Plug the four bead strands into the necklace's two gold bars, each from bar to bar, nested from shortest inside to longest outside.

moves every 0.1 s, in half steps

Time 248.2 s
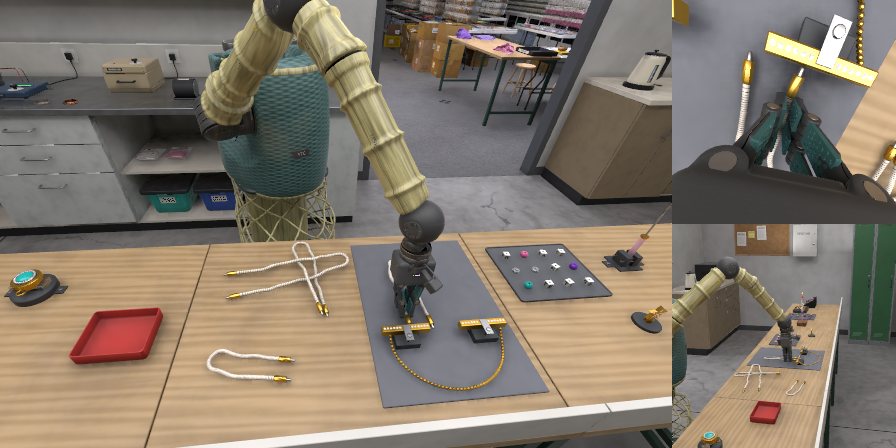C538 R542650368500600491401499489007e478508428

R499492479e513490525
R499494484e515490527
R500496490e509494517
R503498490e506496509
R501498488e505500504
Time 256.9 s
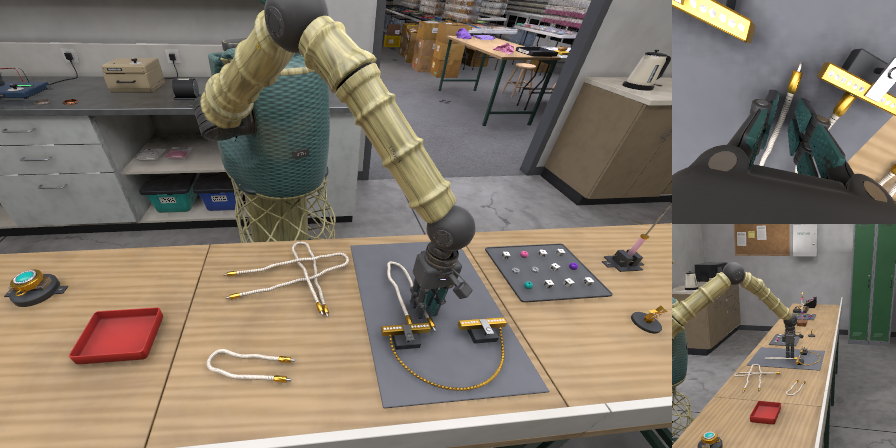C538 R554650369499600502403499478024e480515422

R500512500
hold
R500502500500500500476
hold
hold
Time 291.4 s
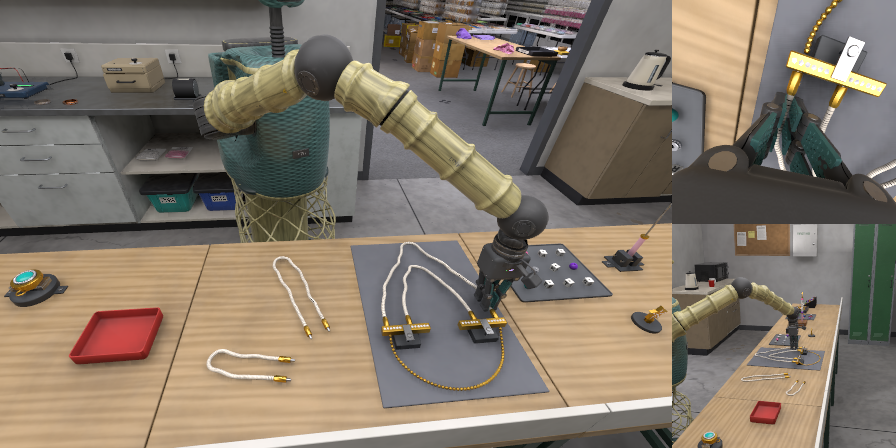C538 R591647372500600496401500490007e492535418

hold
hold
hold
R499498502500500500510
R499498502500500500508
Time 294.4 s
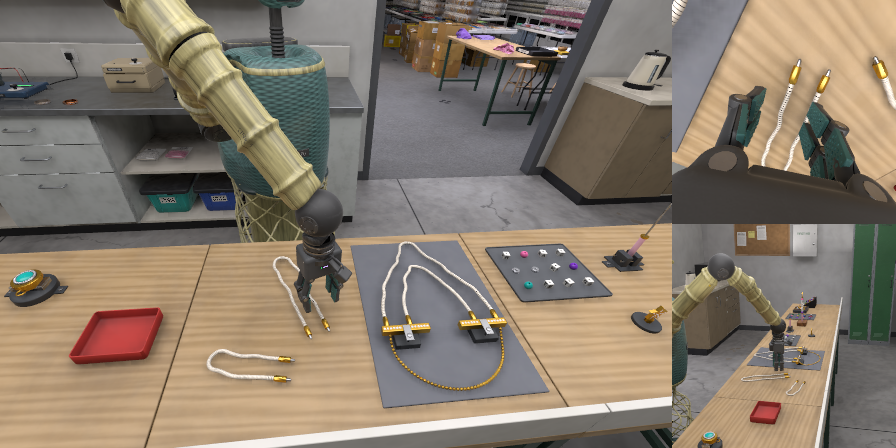C538 R492642367499600502410500455056e416500406

R500498500
hold
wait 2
R501514496500502500468
R500528493
R501536496
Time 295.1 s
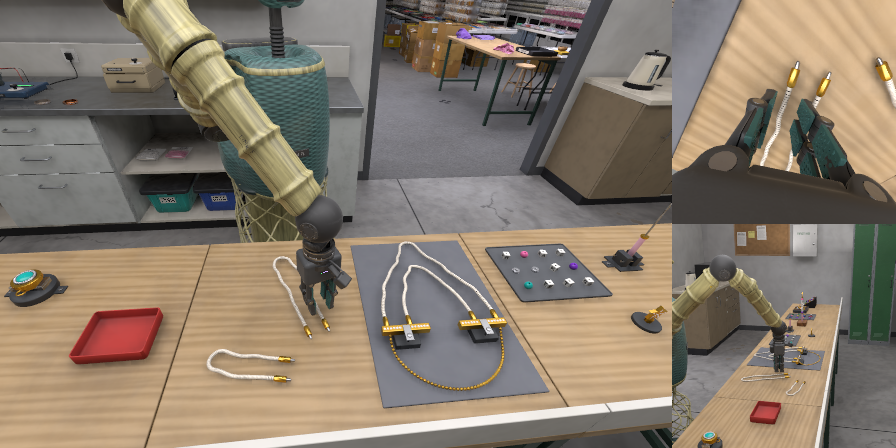C538 R492646366498600502410499456023e417501404

R500536500
R500532500
R500526500
R500516500
hold
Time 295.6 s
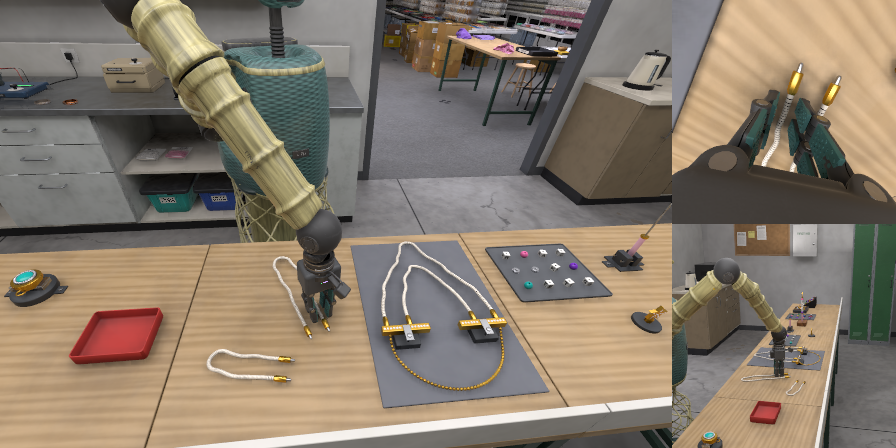C538 R492652366499600502410500456024e420505402

hold
R500502500500500500500
R500502500500500500476
hold
hold
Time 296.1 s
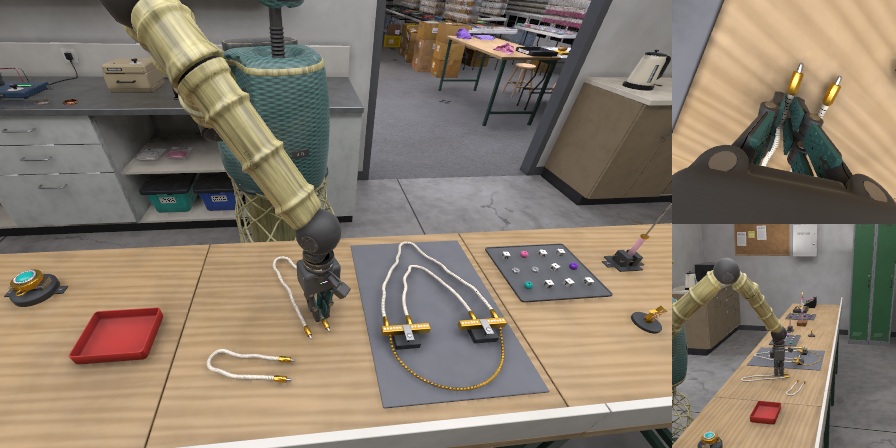C538 R492652366499600502410500456007e420505402

hold
hold
hold
hold
hold
R499482502
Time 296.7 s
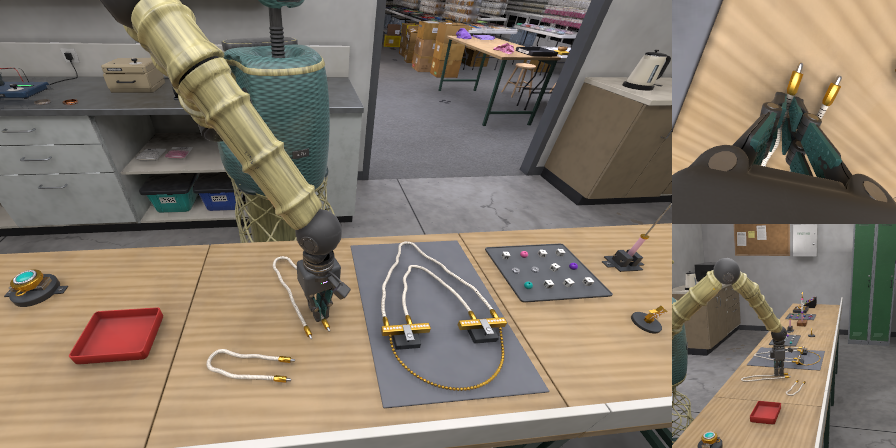C538 R491652366499600502410500456007e420505402

R496462502
R494432505502500501500
R491412506
R489396504503500502500
R489388504
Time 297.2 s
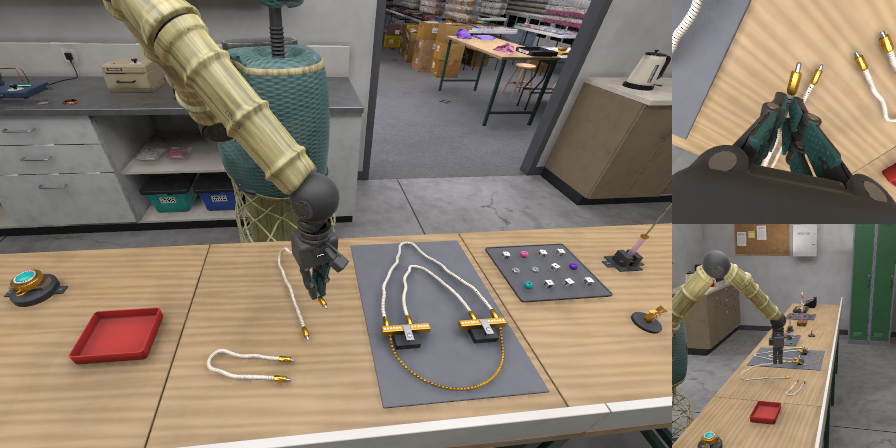C538 R489630367498600503410499456007e410496409

R489384504503500502500
R489382504506500502500
R489382504e457466540
R488384503503500502500
R488384506503500502500
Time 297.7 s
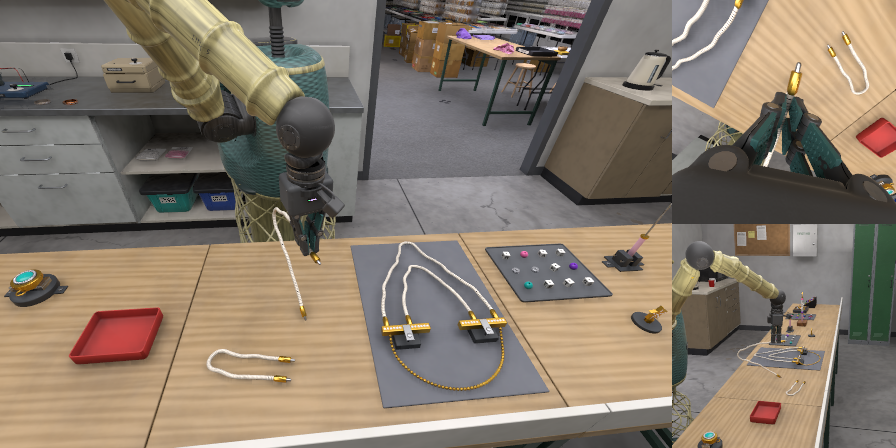C538 R486598369497600506410500456007e397487420

R489382504503500502500
R488384503503500502500
R489388504505502504500e466490522
R492398504e462504504
R492412501503500502500e460512492
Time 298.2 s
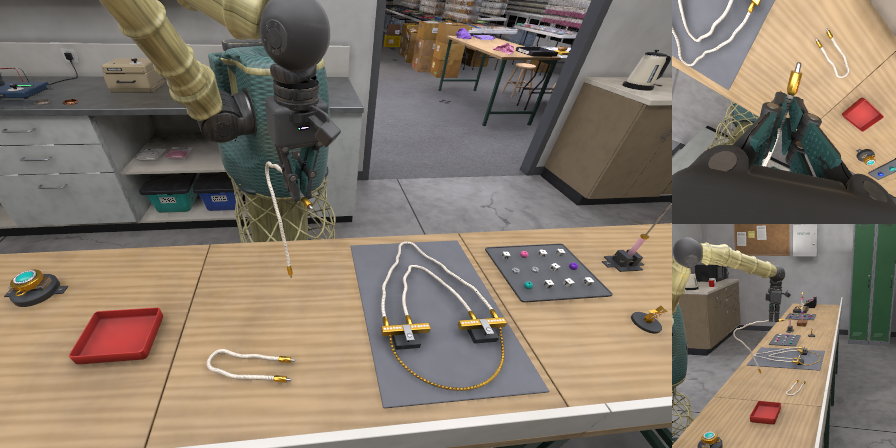C538 R483569370496600508410500456007e387483427

R492436501e467518485
R496460502e481512488
R502482501
R503494500
hold
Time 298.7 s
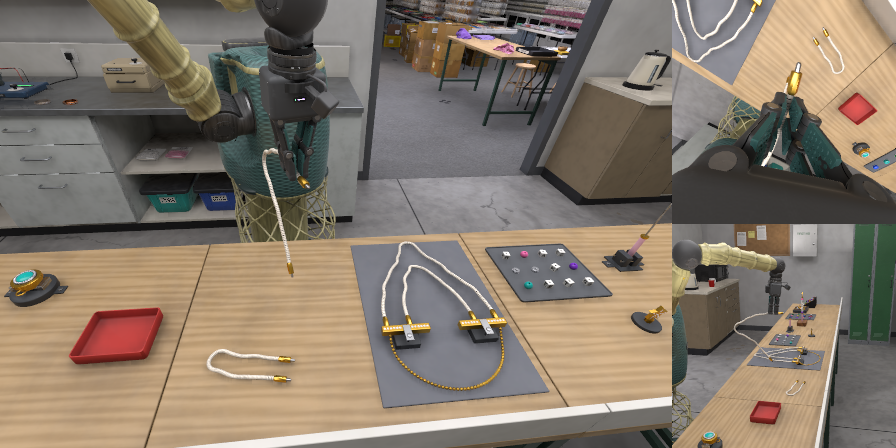C538 R482561370495599509410500456007e382485425

hold
hold
hold
hold
hold
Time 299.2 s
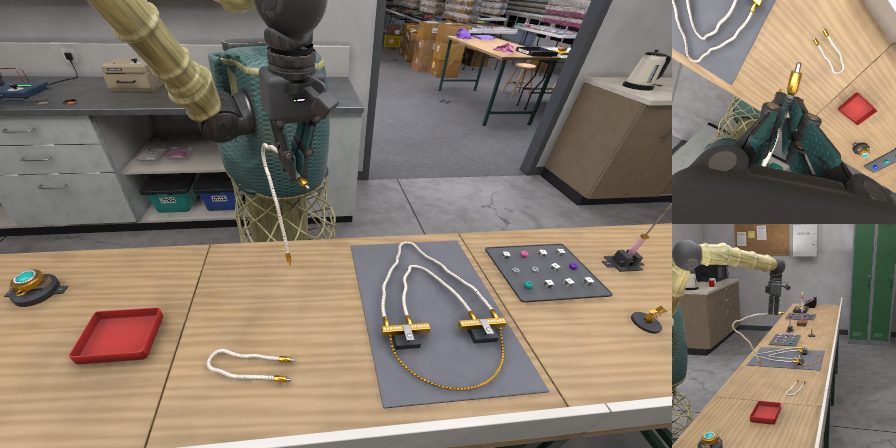C538 R482561370495599509410500456007e382485425

hold
hold
hold
hold
R506500502
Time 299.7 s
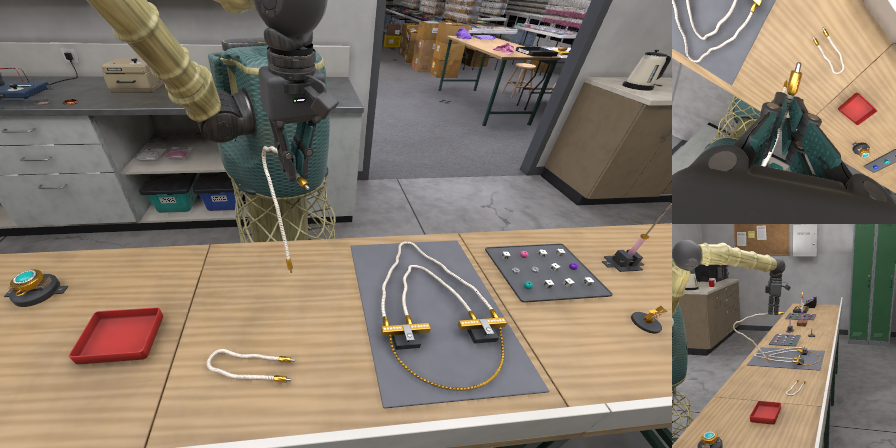C538 R482561370495599509410500456007e382485425

R512500501500502500500
R523498500500504500500
R534498498500504500500
R547500498498506499500
R560502498498508499500
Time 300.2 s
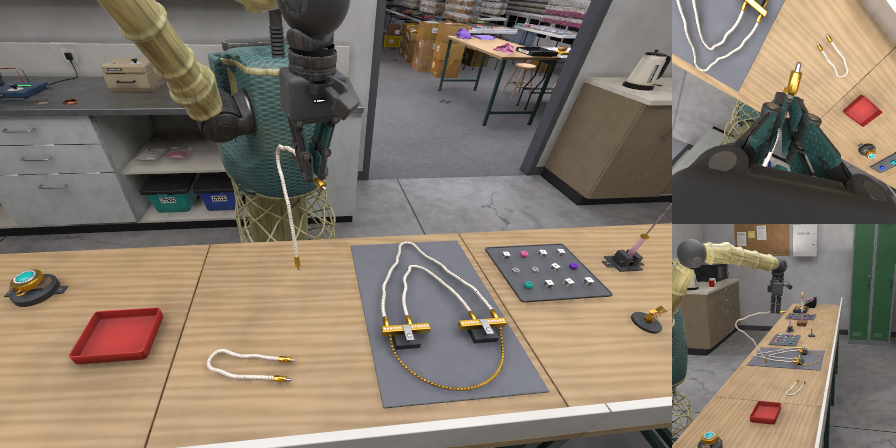C538 R491561369496600509408500460007e389484424

R572500497497508500500
R582500495496510499500
R595500497497512498500
R604500496495514496500
R613500493494516498500
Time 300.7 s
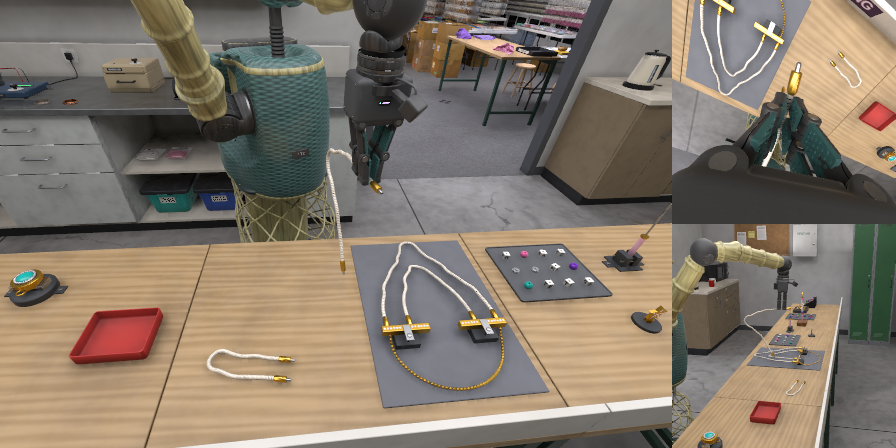C538 R515561368497600506404499471007e410484423

R618500494494516498500
R616500496494514498500
R609500495495514496500
R598500494497514498500
R588502494497512498500
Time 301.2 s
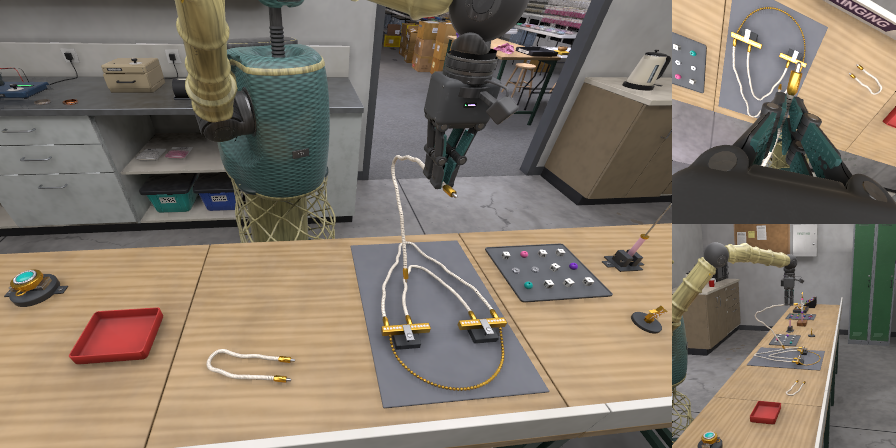C538 R544562366499600503401499484007e438489423

R574518496497510498500
R561538496496508499500
R548566496497506500500
R538590496498504499500
R526608499
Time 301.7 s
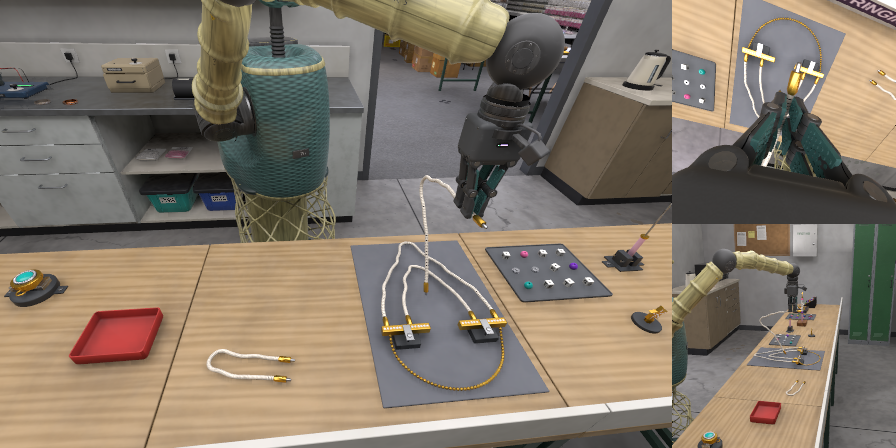C538 R559578365499600501401499490007e454497421

R516614502498502499500
R513616510
R517614518
R527610528
R536604535
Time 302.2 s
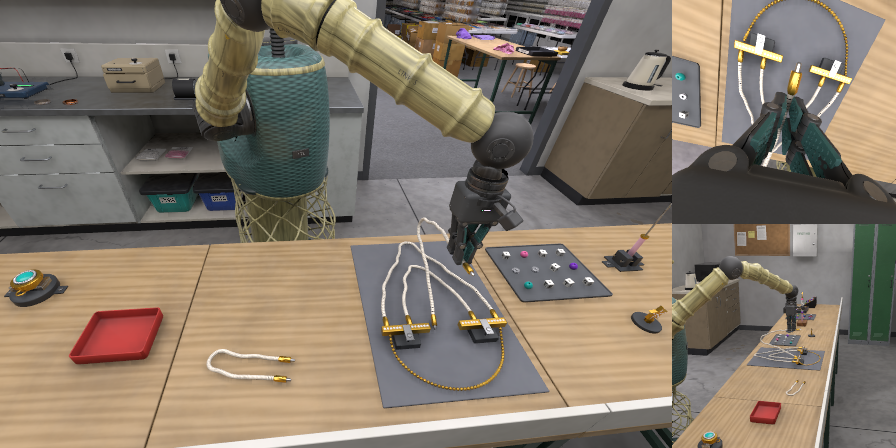C538 R564609370499600500400499491007e462506417

R546598545
R552592550
R554586548
R552580537501500498500
R551578516504500498500
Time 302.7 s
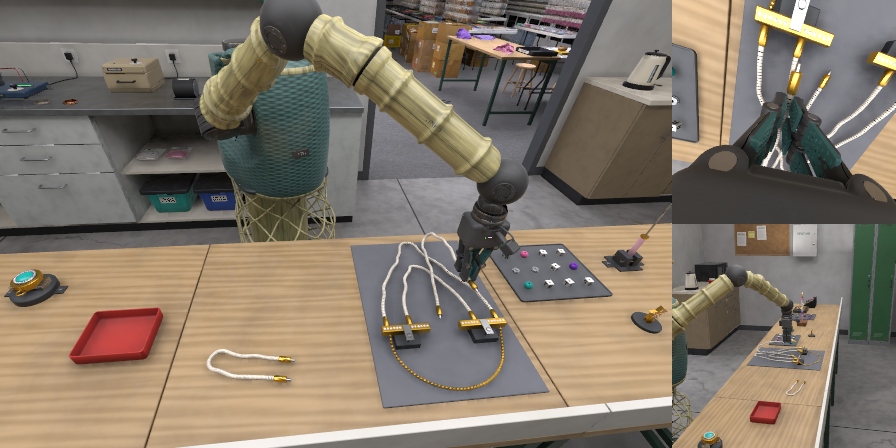C538 R578633381499600501400499491007e478517418

R546572492
R529564485503500500500
R512552484
R502530484
R502510481
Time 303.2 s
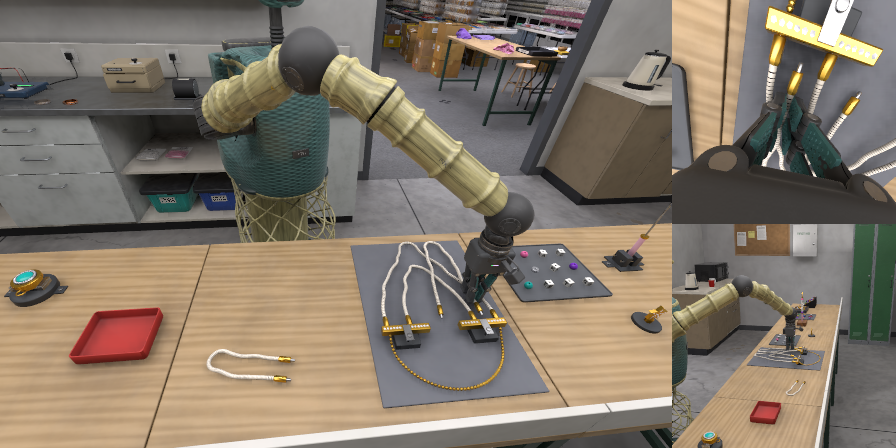C538 R584647377499600502400499491007e486532414

hold
R501498496
hold
hold
hold
R499498494
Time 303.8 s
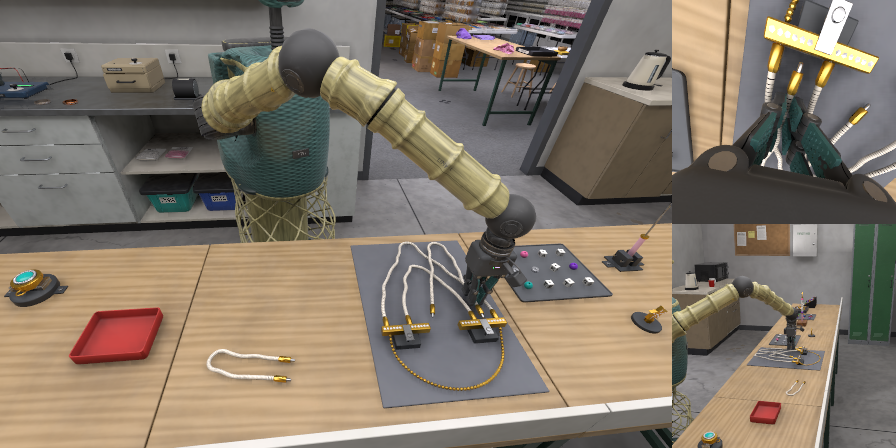C538 R584647376499600502400500491007e486533414

R500496487497498500500
R499496484
R501498486
R502500484
R503500480
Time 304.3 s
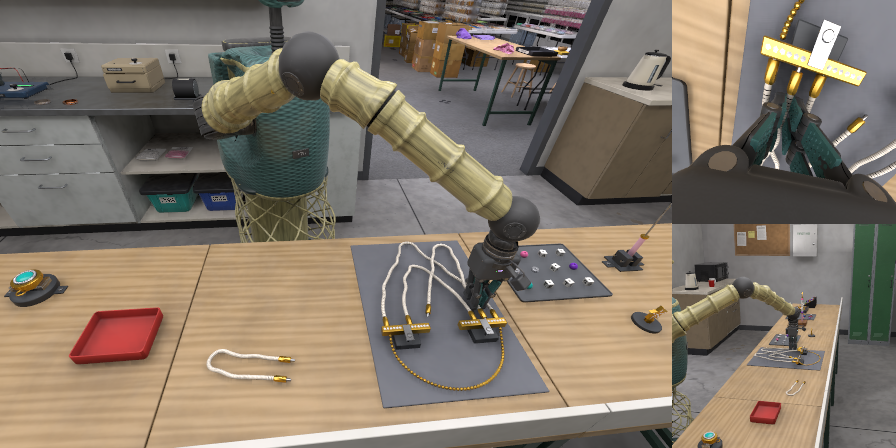C538 R584646372499600501401499490007e486534413

R504500475
R502500471
R500500470
R502500474
R499500484
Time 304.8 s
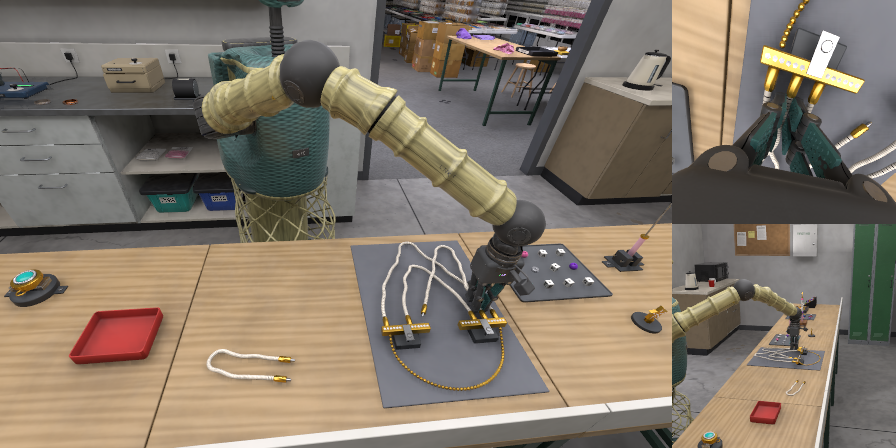C538 R585646370498600504401499490007e486537411

R498500496
R496500502
R500500507
R499500504
hold
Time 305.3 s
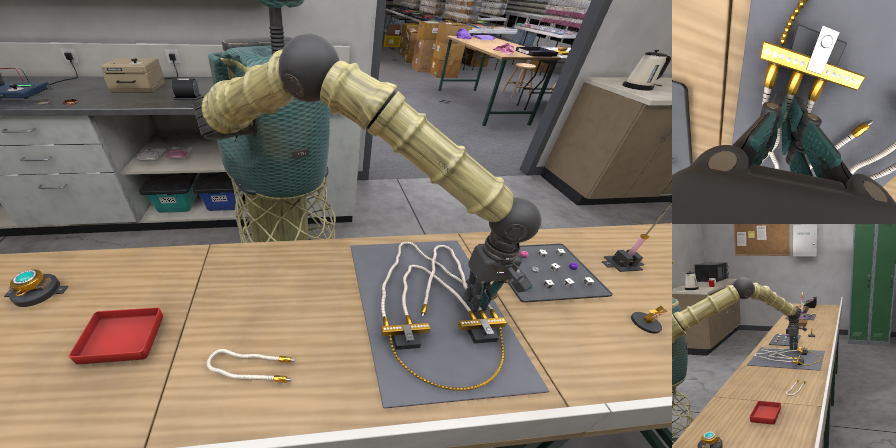C538 R584646371499600501401499490007e486534413

hold
R499500502500500500510
R499498502500500500508
hold
R500494500
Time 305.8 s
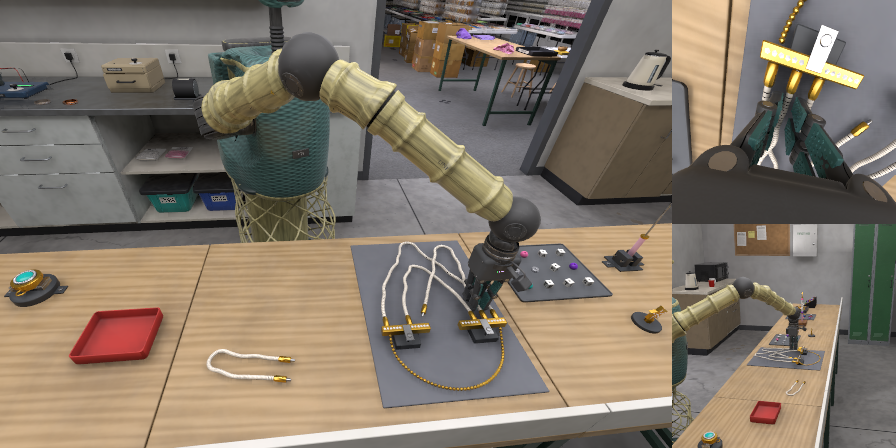C538 R584646371499600501401499490015e486534413

R500480500
R496464502500502500506
R480458507500512500500
R462464511500524500517
R435480516501538498500
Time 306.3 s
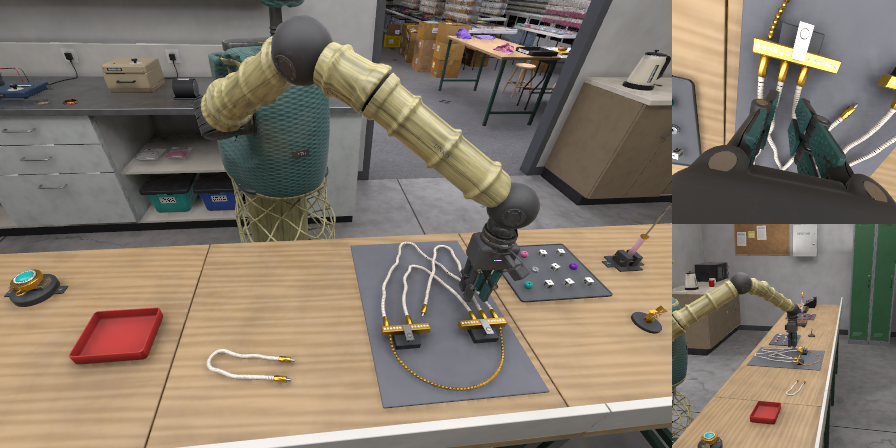C538 R580638373499600501400499499033e482526415

R416496521501550498511
R412504523502550501500
R423508522502542501500
R445514516502526501500
R466516509
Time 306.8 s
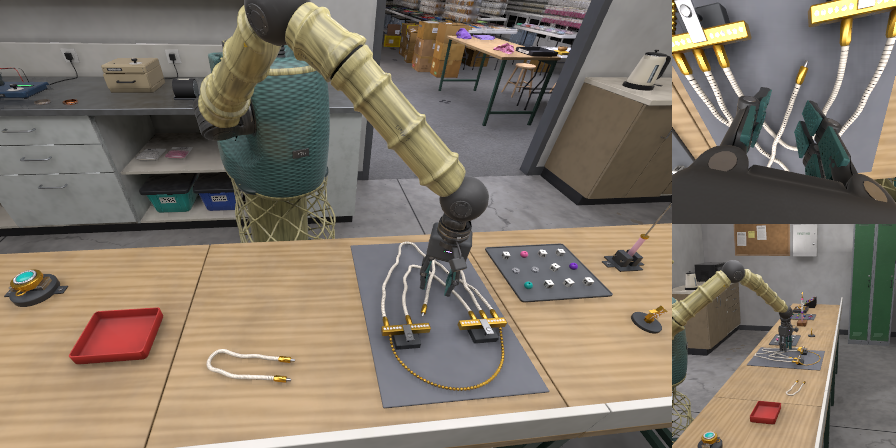C538 R560639378501600501407500536044e472511419

R485512503
R496504502500500500500
hold
R500498500
hold
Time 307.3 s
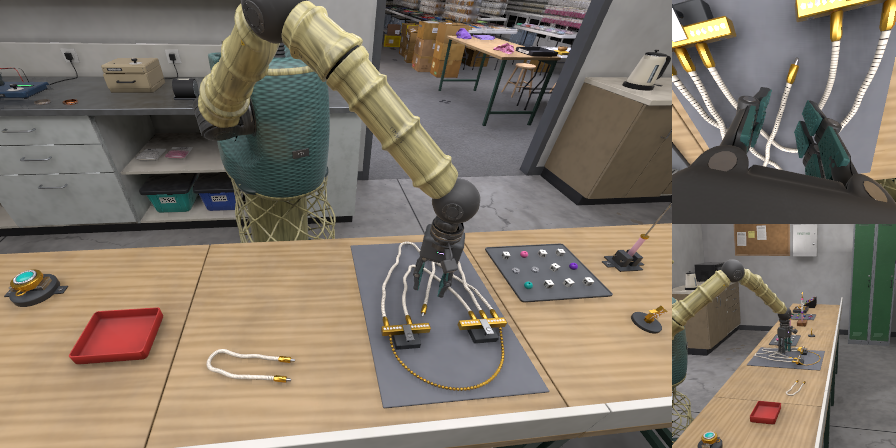C538 R558641379501600502407500537044e471510419

hold
hold
hold
R501508496506502499480
R502520491510504497500
R502530491
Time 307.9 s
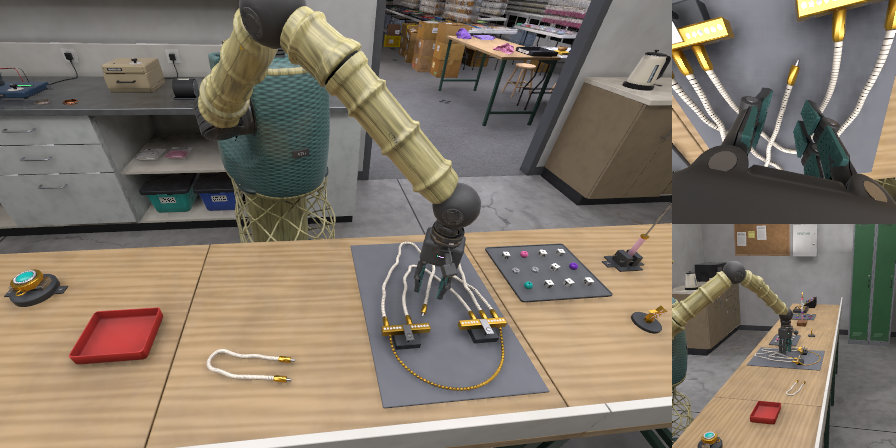C538 R558643377501600505408499538032e470513416

R500536497
R500530503501500498500
R500526503
R498516499
hold
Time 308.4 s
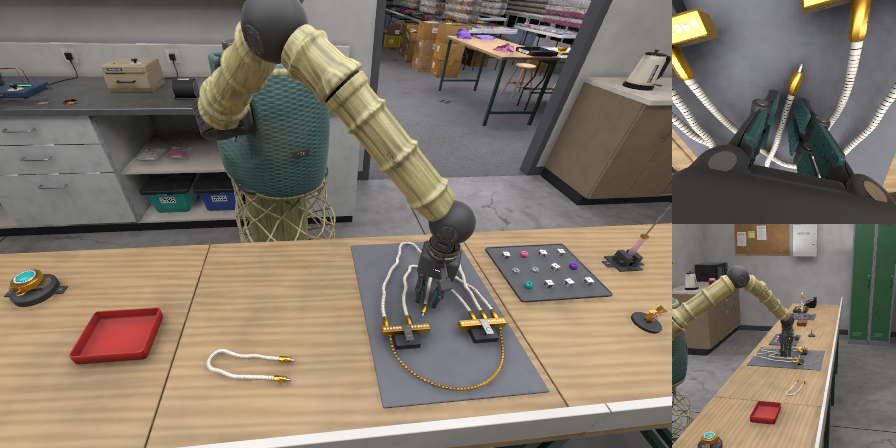C538 R558650377502600507408500539023e471518413

hold
R499500502500500500476
R500500500
hold
hold
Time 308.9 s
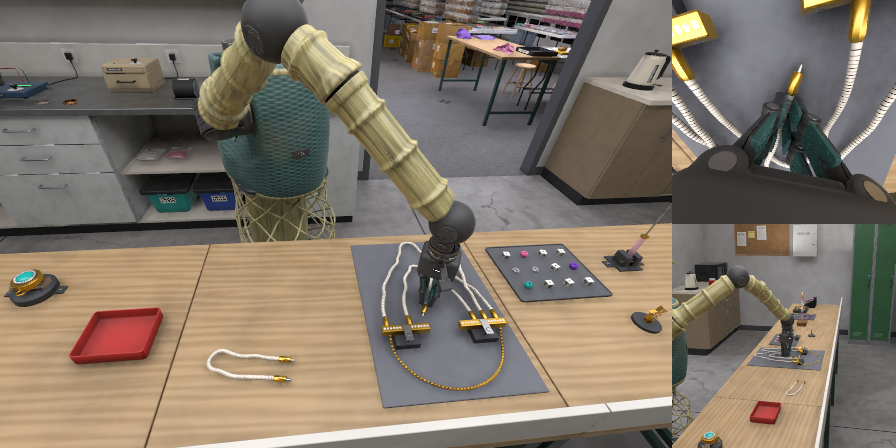C538 R558650377502600507408500539007e471518413

hold
hold
R500482500
R499464502499498502500
R490452500497494500500
R478456499497486500500e476468512
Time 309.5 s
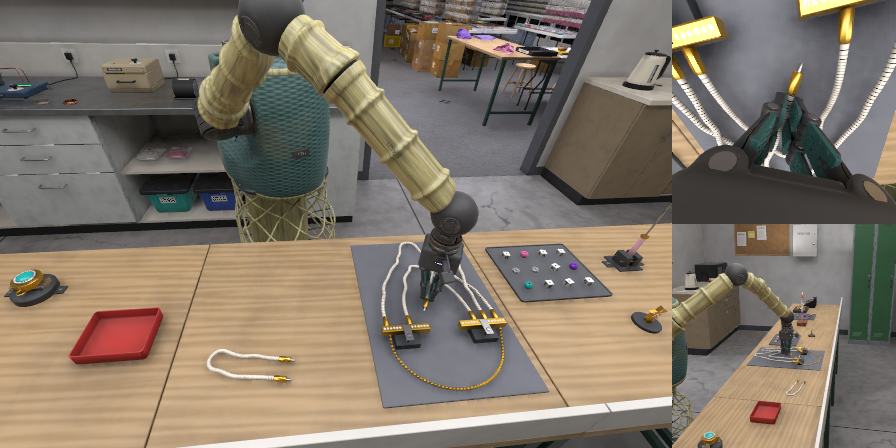C538 R557644377502600506407500537007e469514414

R456470494496474502500
R436488492495462504500
R424496490492454501500
R422500491492454501500
R435506493492462501500
